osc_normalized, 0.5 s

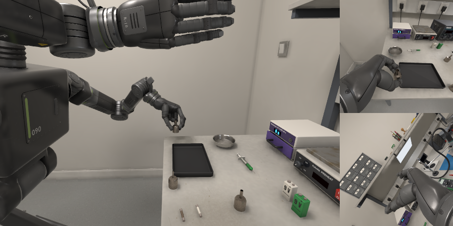R 527 -149 427, 82 56 9, 56 -83 3, 96, tips 15 -12 123, 21 106 124, 4 106 125, -13 107 122, -28 104 102. L 499 158 84, 17 -60 -78, -96 -28 0, 20, tips 15 -30 124, 24 -64 125, 6 -66 125, -10 -42 56, -22 -42 51. Camera 470 -493 351, 1 95 -30, 100 -2 -1

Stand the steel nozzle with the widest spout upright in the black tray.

[0.002, -0.007, -0.002, 0.000, 0.000, 0.000, -1.00, 0.000, 0.000, 0.000, 0.000, 0.000, 0.000, 0.000, 0.000, 0.000, 0.000, 0.000, 0.000, 0.000, 0.000, 0.000, 0.184, -0.582, 0.017, 0.071, 0.016, 0.098, 0.89, 0.000, 0.000, 0.000, 0.000, 0.000, 0.000, 0.000, 0.000, 0.000, 0.000, 0.000, 0.000, 0.000, 0.000, 0.000]
